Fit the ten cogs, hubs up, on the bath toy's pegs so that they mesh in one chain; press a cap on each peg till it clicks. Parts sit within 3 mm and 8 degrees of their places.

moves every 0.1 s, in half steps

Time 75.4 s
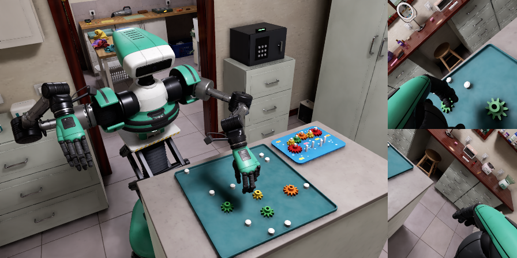C532 R403630430500600500549500413096t515488623i521606624m504606625r487607622l472604602e329631481 L529677431500600500465500594037t515479624i524428625m506428625r490460566l479461559e545647536

L417536468500508500500
L442546478500506500500
L466544489
L485532497
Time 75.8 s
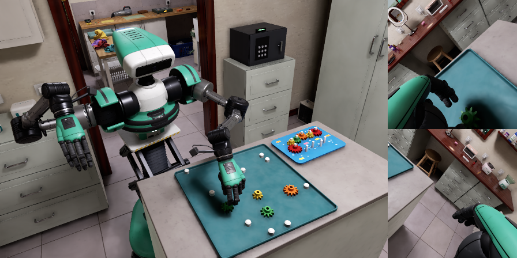C532 R403630430500600500549500413096t515488623i521606624m504606625r487607622l472604602e329631481 L518685427500600500469500595037t515479624i524428625m506428625r490460566l479461559e539651530

L496518499
L500506500
hold
hold
L499516502t500496500i500504500m500505500
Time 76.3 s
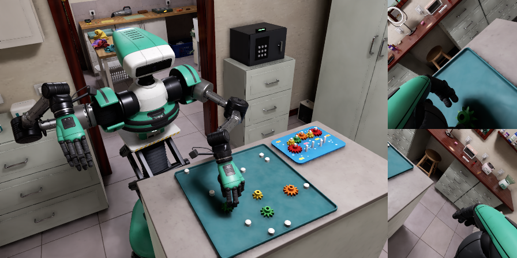C532 R403630430500600500549500413096t515488623i521606624m504606625r487607622l472604602e329631481 L518687427500600500469500595037t515479624i524428625m506428625r490460566l479461559e539652530

L498530503
L499530504t500496500i500504500m500505500
L500516503t500497500i500504500m500505500
L500506500t500497500i500504500m500505500
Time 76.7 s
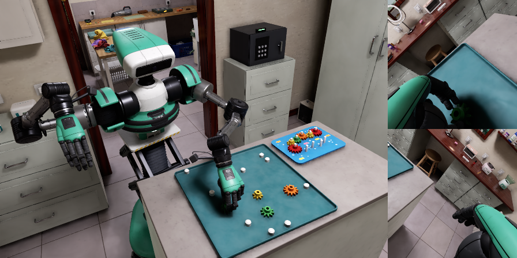C532 R403630430500600500549500413096t515488623i521606624m504606625r487607622l472604602e329631481 L517692427500600500469500595027t515475624i524432625m506433625r490460566l479461559e539654531

Lt500497500i500504500m500505500
Lt500496500i500504500m500505500
Lt500496500i500504500m500505500
Lt500496500i500504500m500505500
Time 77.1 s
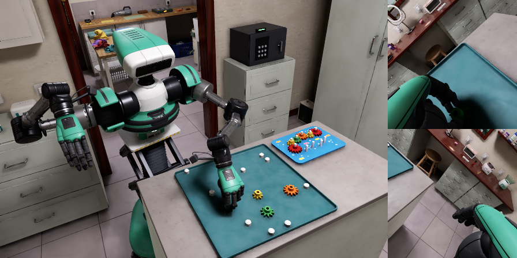C532 R403630430500600500549500413096t515488623i521606624m504606625r487607622l472604602e329631481 L517692427500600500469500595017t515471624i524438625m506440626r490460566l479461559e539654531

Lt500501500i500504500m500501500
L499500502i500504500
Lt500497500i499500500m500502499
Lt500491498i499500499m500504498r500500498l500500499
